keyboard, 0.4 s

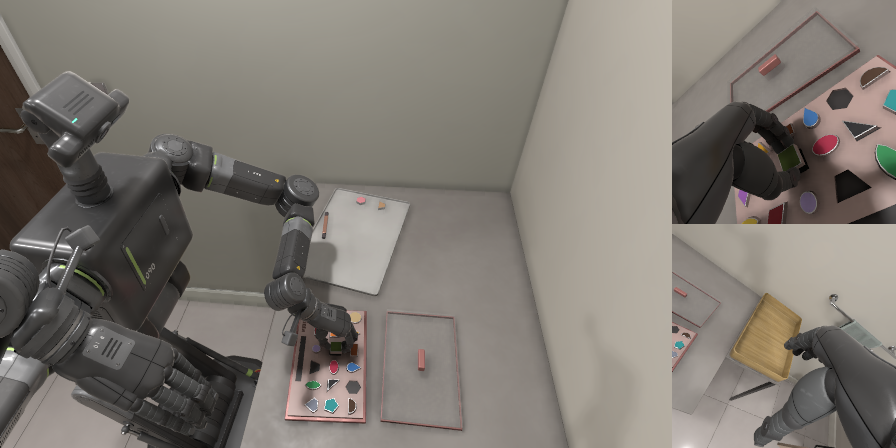R -233 521 248, 0 100 0, 98 0 -19, 96, tips 15 -12 123, 21 106 124, 4 106 125, -13 107 122, -28 104 102. L -40 979 573, 0 100 0, -100 0 5, 24, tips 15 -27 124, 24 -67 125, 6 -66 125, -10 -42 56, -22 -42 51. Base. Camera 1019, -3 70 71, 100 4 0

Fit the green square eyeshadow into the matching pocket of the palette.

L> a3 f4 w1 e2 x14
